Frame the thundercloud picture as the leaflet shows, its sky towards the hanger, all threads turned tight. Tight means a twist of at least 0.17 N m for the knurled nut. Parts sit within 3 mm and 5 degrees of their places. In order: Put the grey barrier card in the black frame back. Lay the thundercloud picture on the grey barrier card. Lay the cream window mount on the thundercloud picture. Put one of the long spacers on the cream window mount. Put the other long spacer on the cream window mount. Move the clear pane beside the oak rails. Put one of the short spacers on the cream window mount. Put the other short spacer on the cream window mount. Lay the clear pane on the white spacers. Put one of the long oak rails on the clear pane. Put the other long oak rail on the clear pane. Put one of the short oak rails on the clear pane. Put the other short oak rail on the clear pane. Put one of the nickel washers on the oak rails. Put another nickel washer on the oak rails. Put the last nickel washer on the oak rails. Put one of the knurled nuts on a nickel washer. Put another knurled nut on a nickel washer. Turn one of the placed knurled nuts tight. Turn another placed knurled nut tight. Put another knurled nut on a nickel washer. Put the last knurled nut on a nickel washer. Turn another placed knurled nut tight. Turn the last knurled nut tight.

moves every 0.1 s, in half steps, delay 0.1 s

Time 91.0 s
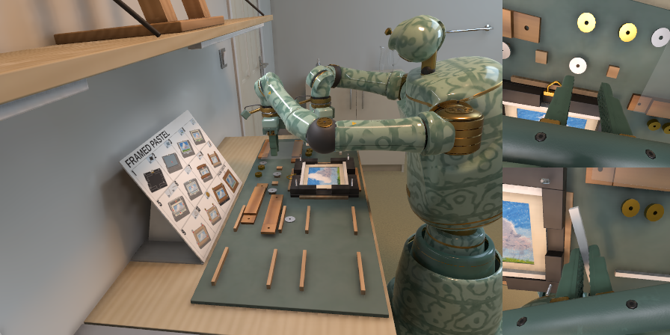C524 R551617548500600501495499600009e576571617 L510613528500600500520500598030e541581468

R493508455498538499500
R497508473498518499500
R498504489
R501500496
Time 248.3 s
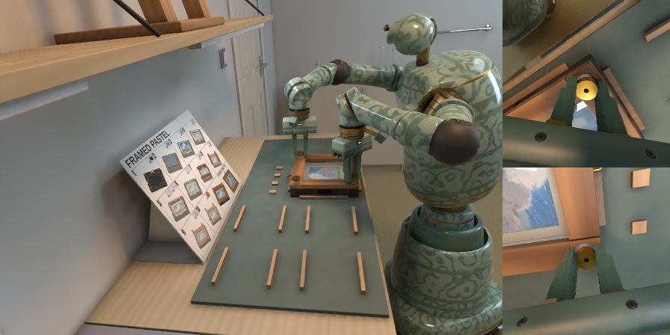C524 R532623541499600500403499523022e576564598 L563621483500600500411500455022e597574420

R504498501499610497500 L501500498503618499500
R504498501499610497500 L501500498503618499500
R504498501497610497500 L501500498502618501500
R504498500497610497500 L501500498502620501500
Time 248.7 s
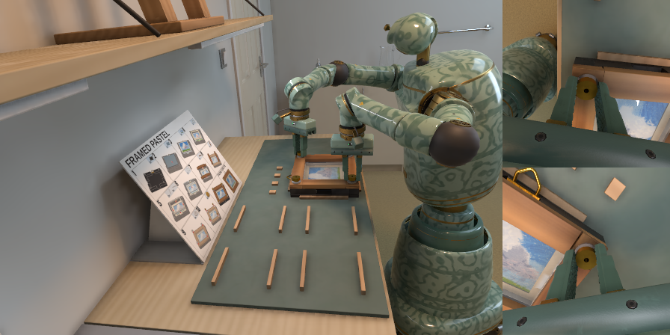C524 R531623541499600500451499587022e576565598 L563621483500600501409500541022e597575420

R504498500497610497500 L501500498502620501500
R504498500497610497500 L500500500501620503500e501500498
R504498500497612497500 L500500500502620501500
R504498500497612497500e496516505 L500500500502618501500
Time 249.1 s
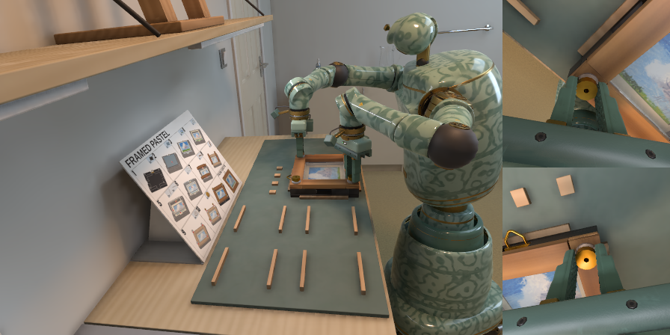C524 R531623541499600501531500595022e575567598 L563621483500600500475500597022e596575420

R504498500497610497500 L500500500504618501500e501502498
R503498497497610497500 L500500500504618501500
R503498497497610497500 L499500502504620501500
R503498497496610499500 L499500502503618499500
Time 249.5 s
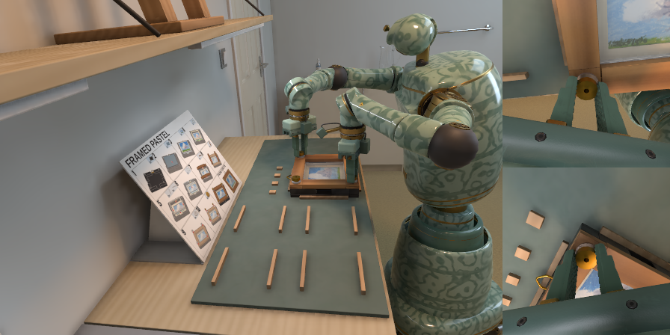C524 R532623541499600501591500541022e575569598 L563621482500600500559500581022e597576420

R503496499496610499500 L501500503503620499500
R503496499496610499500 L501500503503612499500
R501496498496610499500 L501500503503568499500
R501496498496602499500 L501500503503524499500
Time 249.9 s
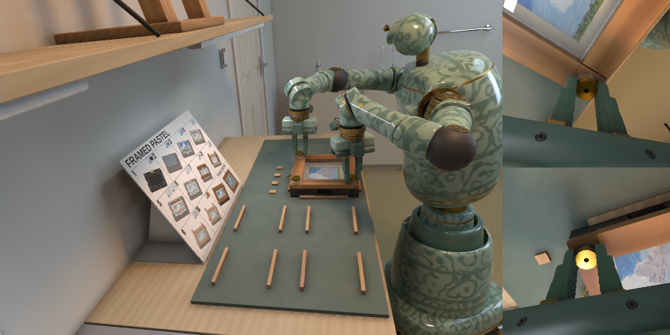C524 R532623541499600501592501461022e574571599 L563621482500600499600500507022e596577420

R501496498496564499500
hold
hold
hold
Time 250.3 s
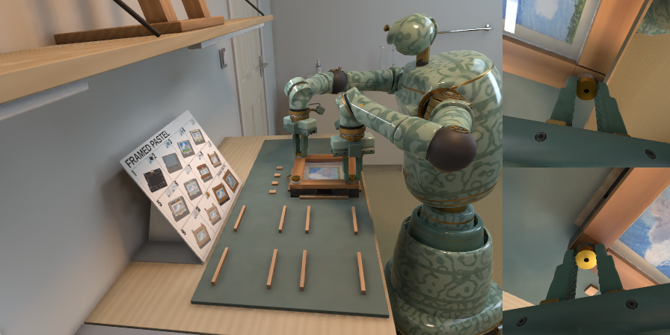C524 R532623541500600501562501422022e574573599 L563621482500600499600500496022e596577420

R501496498500452500511 L501500503500452500511
R501496498499404502500 L501498503500404500500
R501498498499384502500 L502498501500384500500
R502498501501384503500 L502498501500384500500e503492497
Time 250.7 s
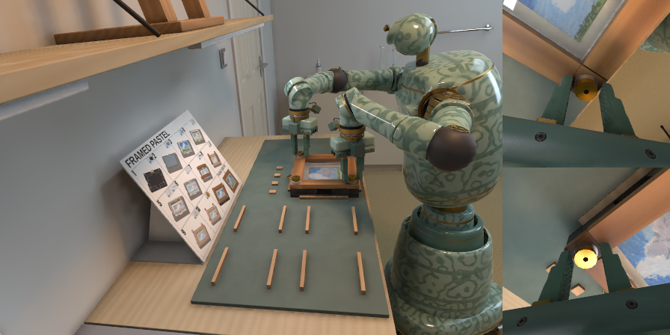C524 R532623541500600500585500447033e574572599 L563621483500600500595500530033e596577420

R502498501501384503500 L500500500498384499500
R501500503501384503500 L500498500497384501500
R499500502501384503500 L503500499497386501500
R500498500503384503500e501496498 L503500499498386499500
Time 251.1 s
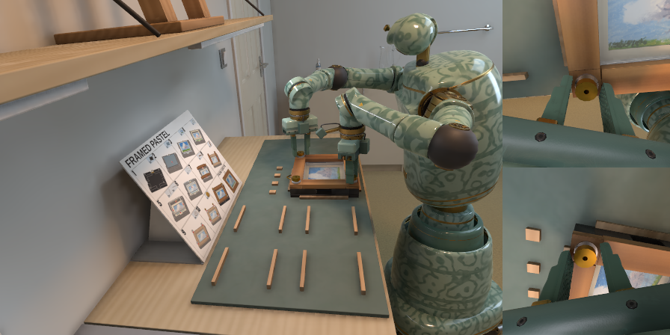C524 R532623541500600500595500531033e575569599 L563621483500600500539500592033e596576420

R503498499501386503500 L502498501500386500500
R502500501501386503500 L500498500498386499500e500492500
R502498501501386503500 L500498500498386499500
R503498499501386503500 L502498501497386501500
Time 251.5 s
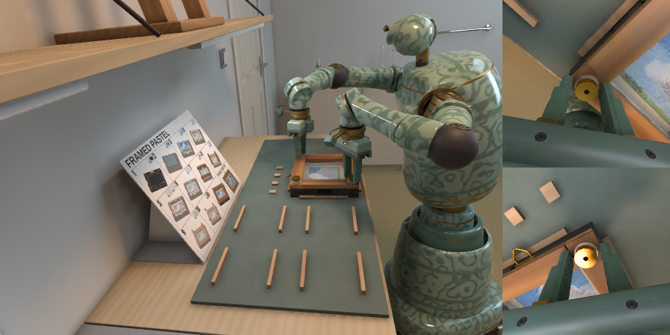C524 R532623541500600500537500593033e575568599 L563621482500600500455500589033e597575420

R500500500501386503500 L503500499497386501500
R500500500501384503500 L500500500498386499500
R502498501501384503500 L500498500498384499500
R502498501501386503500 L500498500498384499500
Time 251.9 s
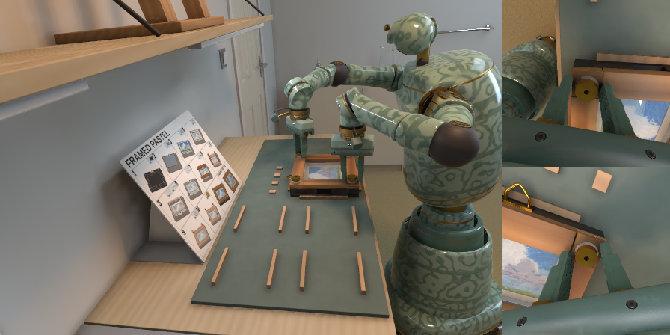C524 R532623541500600500454500589033e576565598 L563621482500600500403500524033e597575420

R500498500501384503500e500498500 L502498501497384501500e504490500
R500500500502386501500 L502498501497386501500
R502498501501386503500 L500498500499386502500
R502498501501386503500 L501500498500386500500
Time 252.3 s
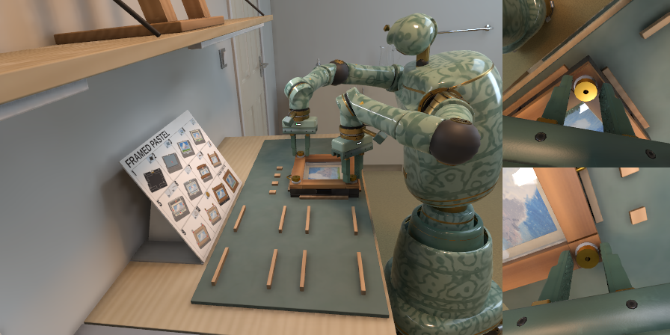C524 R532623541500600500403500523033e576564598 L563621483500600500419500442033e597573420

R502498501501384503500 L503500499500384500500
R500500500501384503500 L502498501498384499500
R500500500501384503500 L502498501498384499500
R502498501501384503500 L500498500498384499500e504492501
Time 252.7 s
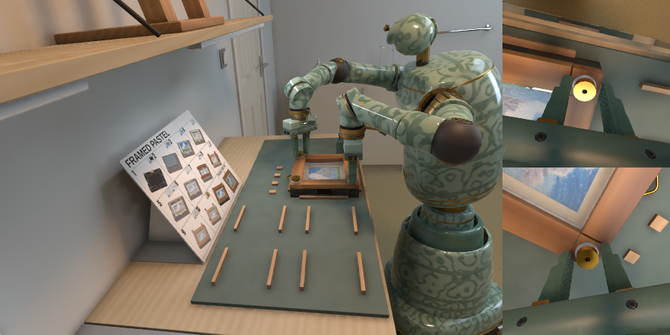C524 R532623541500600500419500441033e576563598 L563621482500600500491500400033e597573420

R503498499502386501500 L500500500499386502500
R500498500502388501500 L502498501499390502500
R500500500501412503500 L502498501500414500500
R502500501501450503482 L502500501498450499482
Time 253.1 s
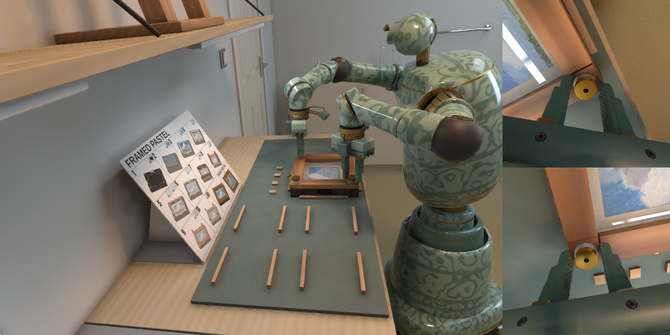C524 R532623541500600500492500400033e576562597 L563621482500600500569500428033e598572420

R502498501500518500500 L502500501500520500500
R502498501499578497500 L500498500502584501500
R502498501499606497500 L503498499502614501500
R502498501499610497500 L503498499500620500500e502500501
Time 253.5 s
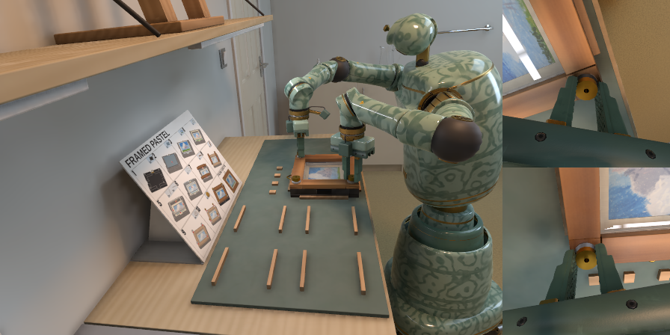C524 R532623541500600500485500401023e576562597 L563621483500600500563500422023e598572420

R502498501498612499500 L503498499500622500500
R502498501498612499490 L503498499500622500490
R502498501499610497500e497512503 L503498499503622499500
R501498503499612497500 L503498499503620499500
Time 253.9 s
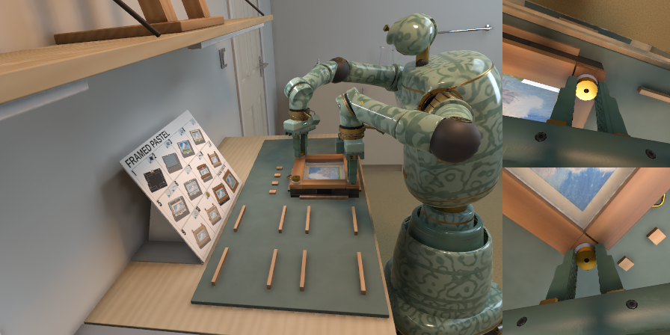C524 R532623541500600500418500443023e576562597 L562621483500600500480500402022e597573420

R501498503499612497500 L503498499502620501500
R503498503499610497500 L503498497500620500500
R504498501499610497500 L501498496500620500500e498500499
R504498501499610497500 L501498496500620500500
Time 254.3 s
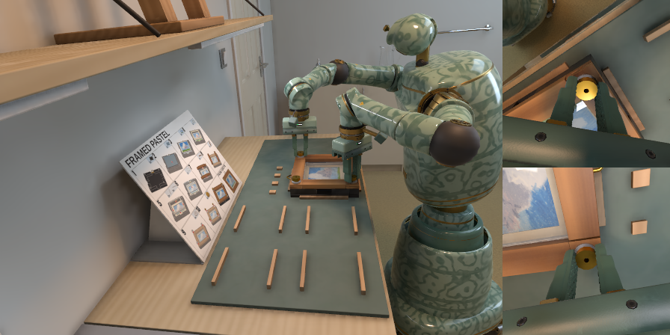C524 R532623541500600500403500523022e576564598 L563621483500600500411500454022e597574420

R504498501499610497500 L501498496500620500500
R506498502499610497500 L501500498502620501500
R506498502499610497500 L501500498502620501500
R506498500497610497500 L501500498502620501500
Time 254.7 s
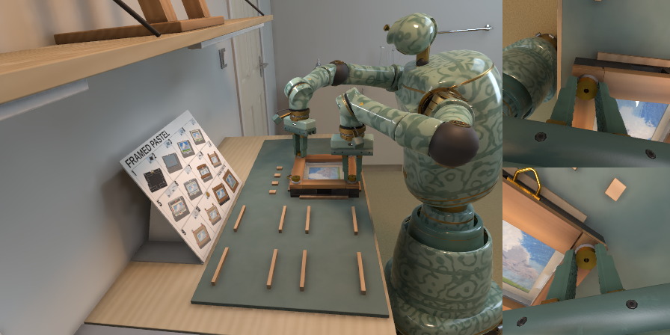C524 R531623541499600500451499587022e576565598 L563621483500600500409500540022e597575420

R506498500497610497500e499502504 L501500498500620500500e500498500
R506498500498610495500e497514503 L501500498502620501500
R504498500498610495500 L501500498502620501500
R504498500497612497500 L500500500502622501500
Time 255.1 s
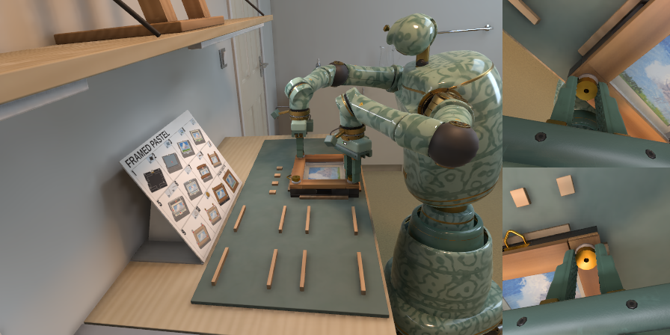C524 R531623541499600501530500595022e575567598 L563621483501600500473500596022e597575420

R504498500496610499500 L500500500504622501500
R505498498496610499500 L500500500504620501500
R505498498497610497500 L500500500502618501500
R503496497497610497500 L500500500502620501500
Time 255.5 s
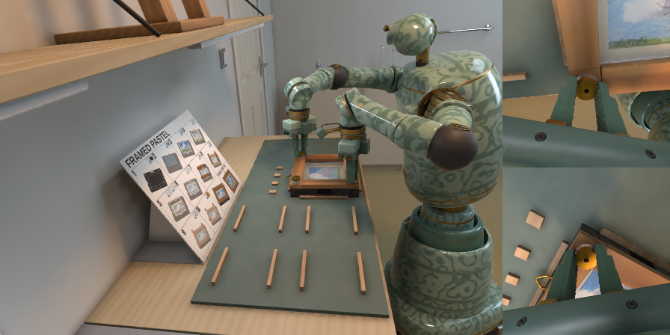C524 R532623541499600501591500542022e575569599 L563621482500600500559500581022e596576420

R503496499496608499500 L499500502504618500500e501498498
R503496499496610499500 L501500503503612499500
R503496499496610499500e497520503 L501498503503570499500
R501496498497604497500
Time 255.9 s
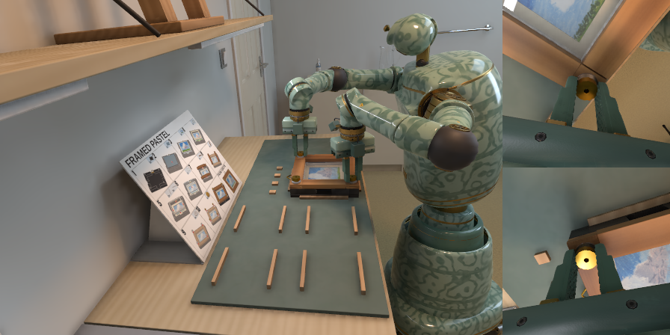C524 R532623541499600501592501462022e574571599 L563621482500600500600500508022e596577420

R501496498496564499500 L502498501500504500500
R503496499498522499500
hold
hold
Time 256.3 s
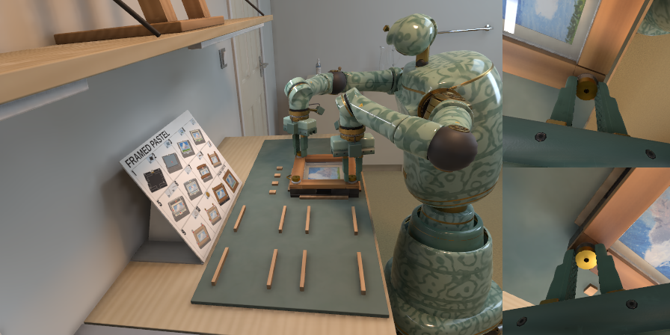C524 R532623541500600500563500422022e574574599 L563621482500600500600500496022e596577420

R503496499500452500511 L502498501500452500511
R503496499500404500500 L502498501500404500500
R503498499501384503500 L502498501498384499500
R502500501501386503500 L500500500498384499500
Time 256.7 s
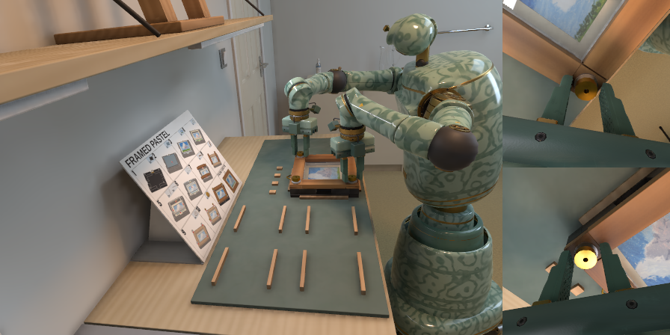C524 R532623541500600500586500448033e574572599 L563621482500600500595500530033e597577420

R501500503501386503500 L500500500497384501500
R502498501501384503500 L501498498497384501500
R503498499501384503500 L502498501498386499500
R501498498504384501500 L502500501498384499500e501492498
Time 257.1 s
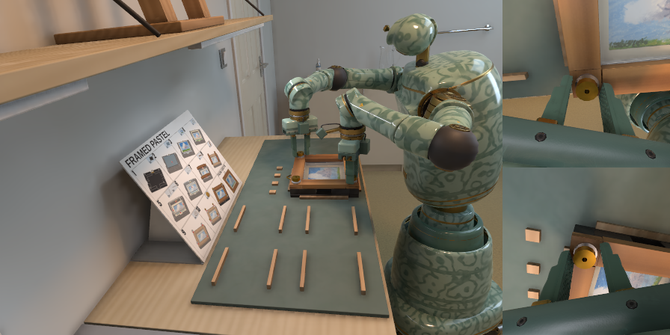C524 R532623541500600500595500531033e575569599 L563621482500600500539500592033e597576420

R500500500501386503500 L500500500497384501500
R502498501501386503500 L502498501497386501500
R501500503501386503500 L502498501498386499500
R500500500501386503500 L500498500500386500500
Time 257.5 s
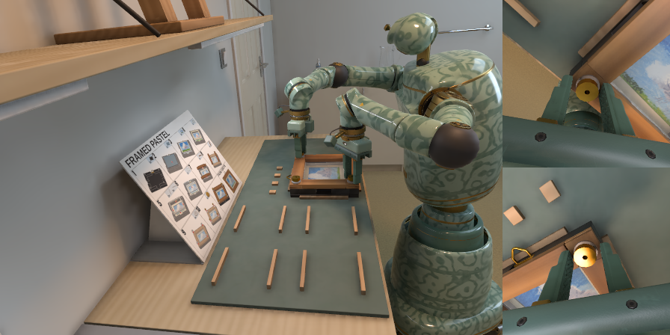C524 R532623541500600500538500593033e575567599 L563621482500600500455500589033e597575420

R500498500501386503500 L501500498500384500500
R502498501501384503500 L503498499498384499500
R502498501501386503500e500496500 L502498501498386499500e500488500
R500498500501384503500 L500498500497384501500
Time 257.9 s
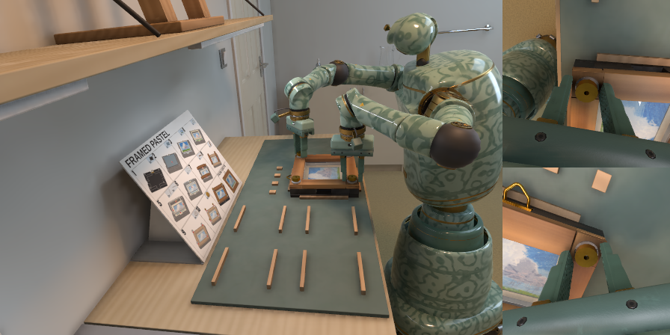C524 R532623541500600500454500589033e576565598 L563621482500600500403500523033e597575420

R502500501502386501500 L500498500497386501500
R503500499502386501500 L502500501498386499500
R500498500501386503500 L502500501498386499500
R500498500501384503500 L502498501500384500500
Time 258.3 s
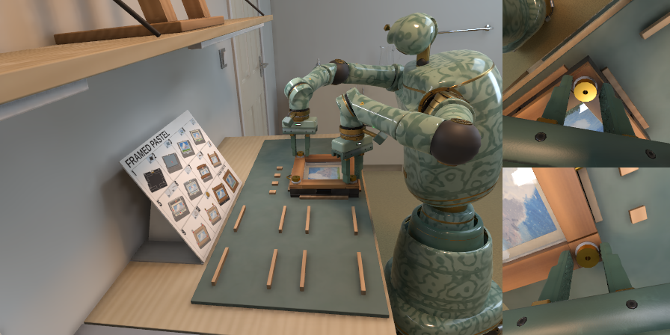C524 R532623541500600500403500523033e576564598 L563621482500600500419500442033e597573420

R502498501501386503500 L502498501500386500500
R503498499501384503500 L501498498498384499500
R502500501501386503500 L500498500498386499500
R502500501502384501500e501498498 L500498500497384501500e502490501
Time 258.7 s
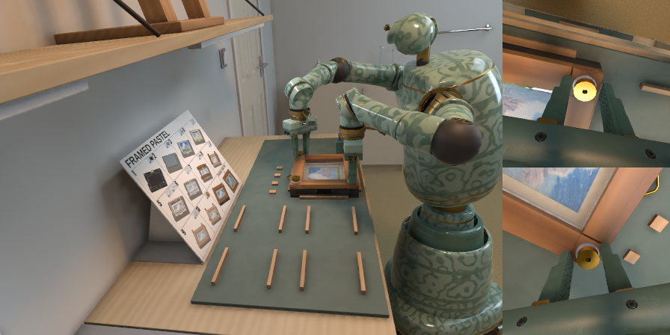C524 R532623541499600500419500441033e576562598 L563621482500600500492500400033e597573420

R500498500502384501500 L502500501497384501500
R500498500501390503500 L502498501499390502500
R502498501501414503500 L502498501500414500500
R502498501500450500479 L503500499500450500479
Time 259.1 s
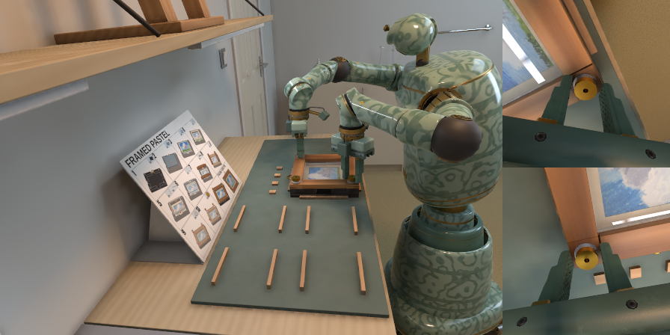C524 R532623541500600500491500400033e577562597 L563621482500600500570500428033e598572420

R500500500501516498500 L500500500500516500500
R500500500501578498500 L502500501500578500500
R500500500498606499500 L502500501501606498500
R502500501498610499500 L503500499501610498500
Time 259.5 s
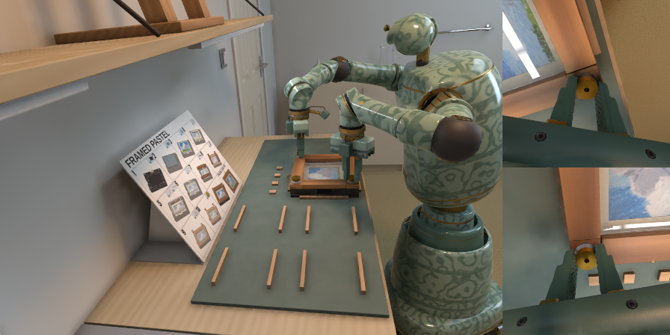C524 R532623541500600500485500401023e577562597 L562621482499600500566500425022e597572420

R501500503498610499500 L503500499503610499500e504502500
R501500503499612497500e497510503 L503500499502612501500
R501500503499614497500 L503500497500612500500
R501500503499612497500 L503500497500612500500
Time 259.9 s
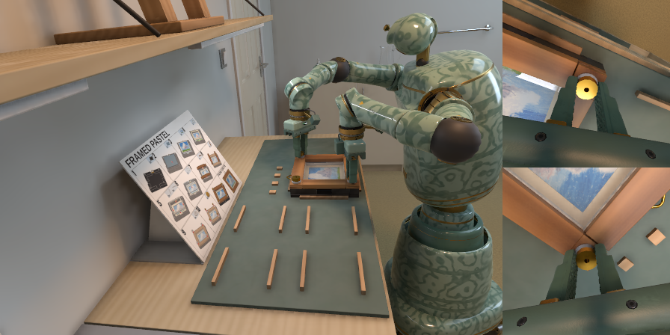C524 R532623540500600500418500443023e576563597 L562621483500600501490501401022e597573420

R502500505499610497500 L503500497500612500500
R502500505499612497500 L504500495500612500500
R502500505499612497500 L504500495500612500500
R505500504501612498500 L502500494500612500500e500500500
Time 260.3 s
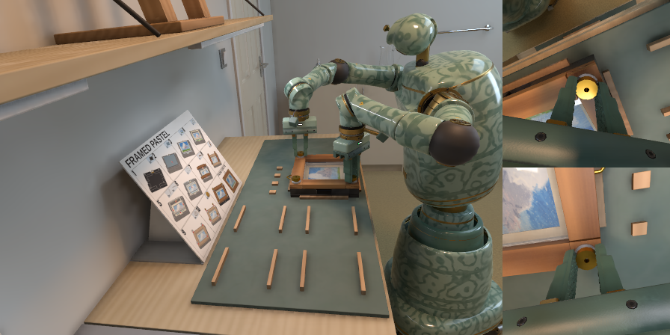C524 R532623540500600499402500522022e576564598 L562621483500600501420500440022e597574420

R505500504501612496500e497512501 L502500494500612500500
R505500504500612496500 L502500494500612500500
R506500502498610495500 L502500494500612500500
R506500502500612496500 L500500496499612502500
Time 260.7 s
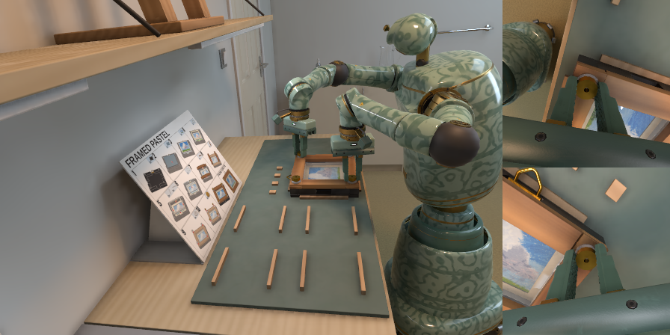C524 R531623541499600500450500587022e576566598 L563621483500600501402500518022e597575420

R506498500500612496500 L500500496499610502500e498498499
R506498500497610497500 L500500496499612502500
R507498498497610497500 L500500496501612503500
R507498498497612497500 L499500497502612501500
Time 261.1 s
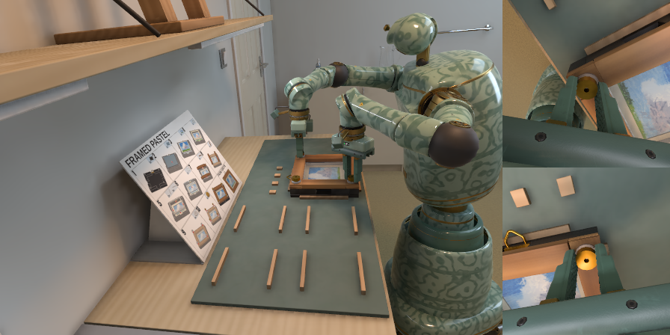C524 R531623541499600500530500596022e575567598 L563621483501600500447500585022e597575420

R505498498497614497500 L499500497502614501500
R505498498495612496500 L498500499502612501500
R506498496495610496500 L498500499502612501500
R503498497497604497500e496516500 L498500499502606501500e504498500
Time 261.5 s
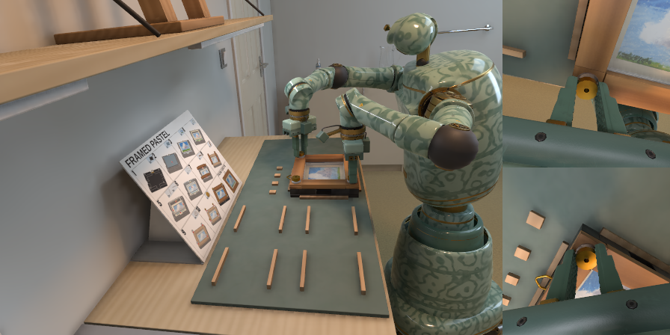C524 R532623541499600500590501543023e575568599 L563621482501600500526500597022e596576420

R503498497499568497500 L500500500502568501500
hold
hold
L503498499
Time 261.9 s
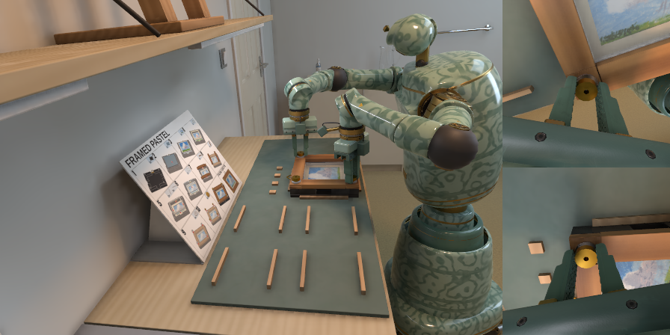C524 R532623541500600500600500495024e574570599 L563621483500600500569500572024e596576420

hold
R502498501500506500500 L503498499500506500500
R502498501500530500500 L503498499500530500500
R502498501500556500500 L501498498502556501500
R502498501498568499500 L500498500502568501500
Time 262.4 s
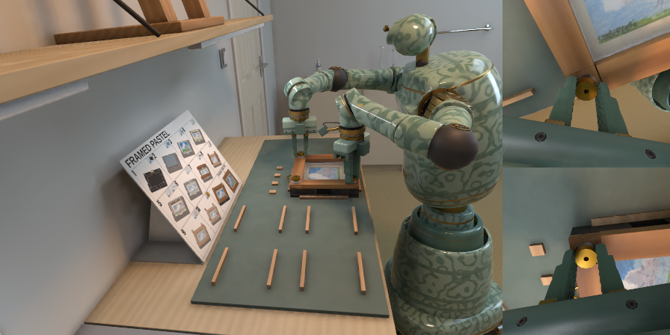C524 R532623541500600500599500485024e574571599 L563621482500600500576500565024e597576420

R502498501498570499500 L500498500500570500500
R503498499499568497500 L502498501500570500500
R503498499499568497500 L502500501502568501500
R502498501500552500500 L502500501502550501500
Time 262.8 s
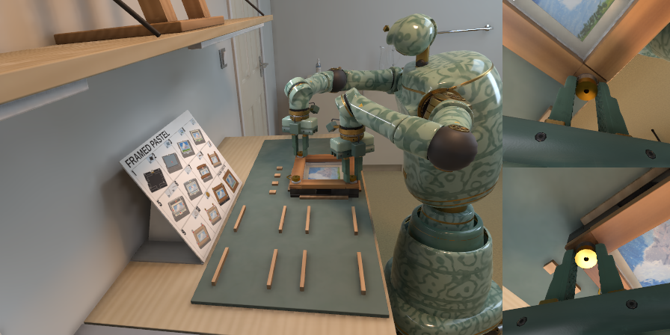C524 R532623541500600500580500439024e574572599 L563621482500600500598500520024e596577420

R502498501500532500500 L502500501500530500500
R501500498498522499500 L502500501500522500500
R501500498498518499500 L502498501500520500500
R502500501500518500500 L502498501500518500500
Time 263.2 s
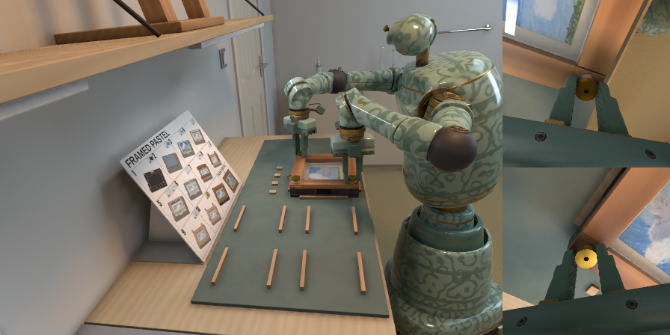C524 R532623541500600500559500419024e574573599 L563621482500600500600500492024e596577420

R502500501500518500500e499514502 L502500501500518500500
R502498501500518500500e499526497 L502500501501520498500
R500498500500514500500 L502500501503514499500
hold
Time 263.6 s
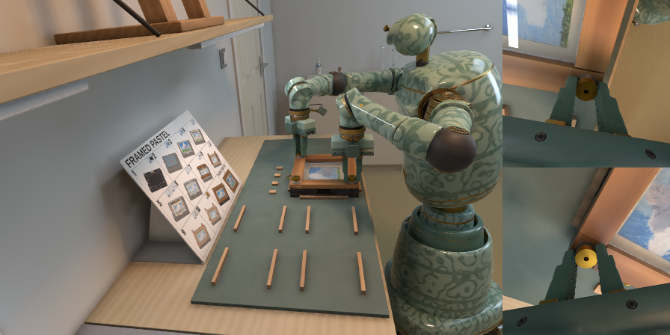C524 R532623541500600500547500412024e574576599 L563621482500600500597500478023e596578420

hold
hold
hold
R502498501498500499511 L502500501500498500511
hold
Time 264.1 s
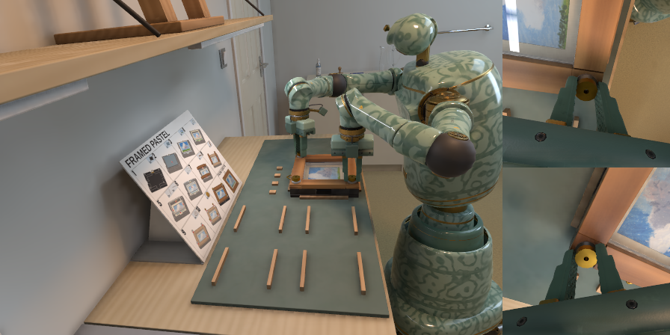C524 R532623541500600500545500411023e574576599 L563621482500600501597500475022e596580420

hold
R500500500
hold
L500496500
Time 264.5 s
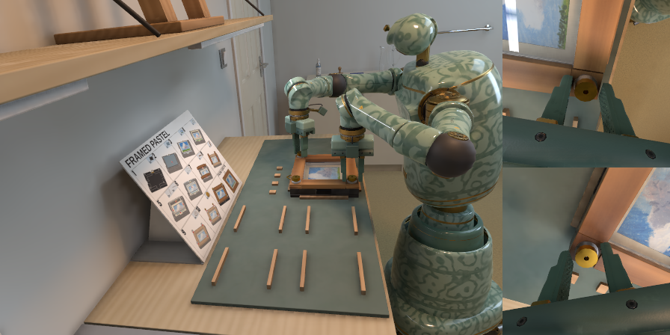C524 R532623541500600500545500411034e574577599 L563621482500600501597500476033e596580420

R502496501 L502494501
R502488501 L501484498
R503476503 L498472495498496499500
R507468515502496501500 L489460483498480499500
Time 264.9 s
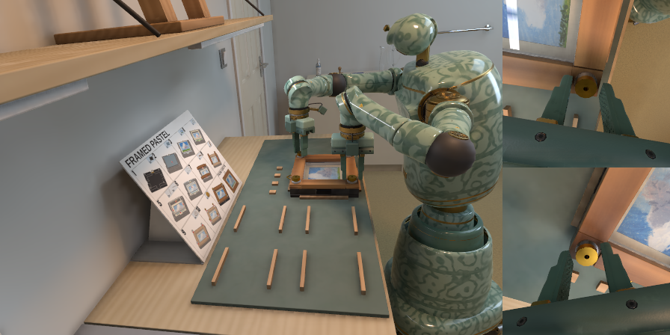C524 R532621541500600500545500411034e574576599 L563619482500600500597500477033e596580420

R511464534502490501540 L480450467500462500540
R516466555500486500540 L469446450500442500540
R522468572500482500528 L461448439498428499532
R521474574500482500500 L461454443498432499500
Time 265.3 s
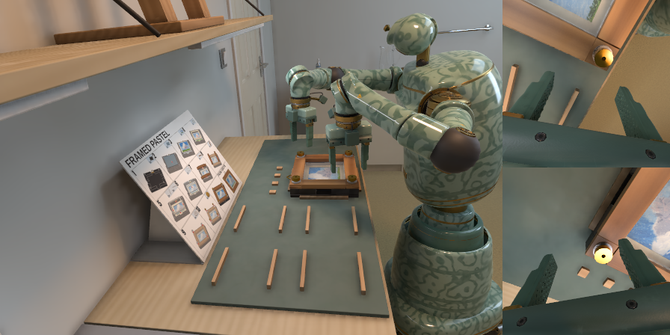C524 R535614550500600500552500414080e574572607 L557608474500600501600500510080e597578419

R517480562500484500500 L469464452497446501500
R515484552501486498500 L475470459497454501500
R518482556503486499500 L478472462497458501500
R521478570502482501500 L482474468497464501500
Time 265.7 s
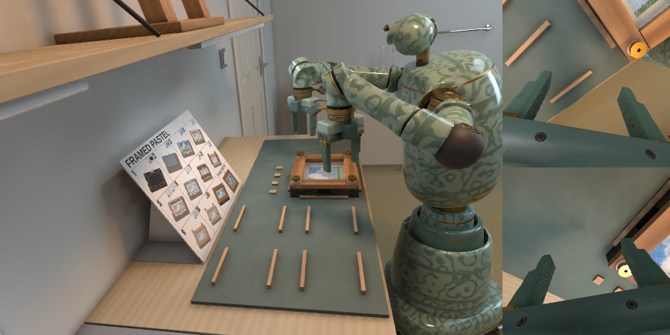C524 R538610563500600500562500421080e575569622 L550601463500600501587500549080e599576419

R525474582500478500500 L489482479497474501500
R525472588500478500500 L493490489
R524474586502478501500 Le506488502
R523474581503478499500e533488566 L501498498500500500500
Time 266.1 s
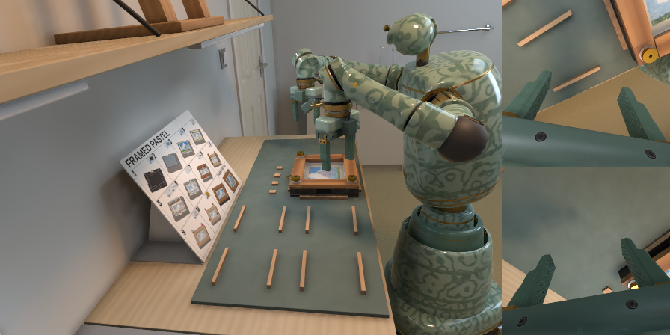C524 R543605580499600499573500432080e580566638 L548598460500600500579500562080e600572419

R522478572503482499500e532490557 L504498501
R515484552501488498500
R508488531500492500500
R506496513
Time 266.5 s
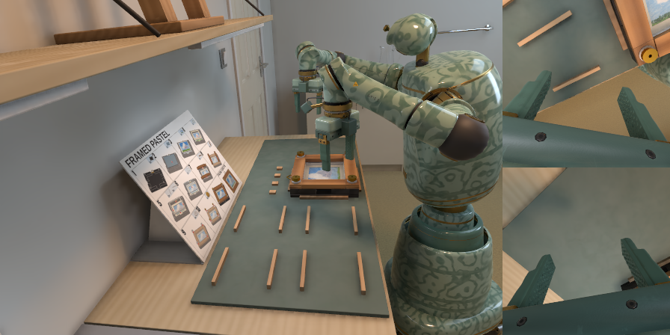C524 R547601594500600499581500441080e587563650 L548598460500600500579500562080e600571419

hold
hold
R500498500
hold
hold
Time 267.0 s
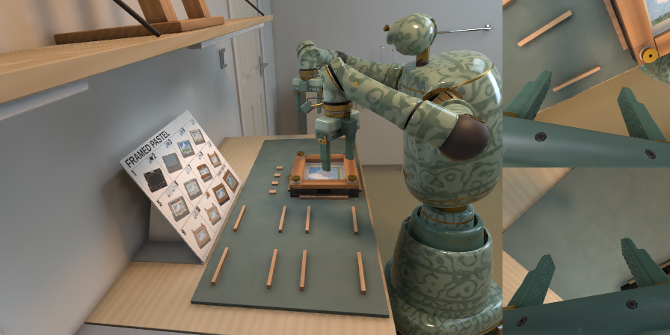C524 R548601595500600500581500442080e588563652 L548598460500600500579500562080e600571419

hold
hold
hold
hold
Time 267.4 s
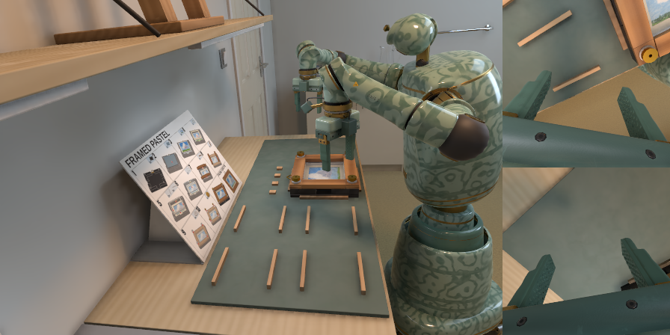C524 R548600595500600500581500442080e588563652 L548598460500600500579500562080e600571419

hold
hold
hold
hold
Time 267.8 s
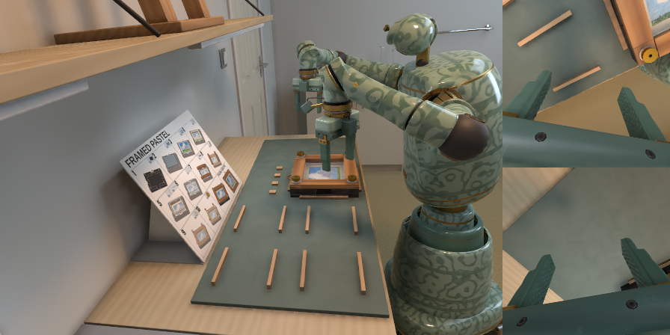C524 R548600595500600500581500442080e588563652 L548598460500600500579500562080e600571419

done
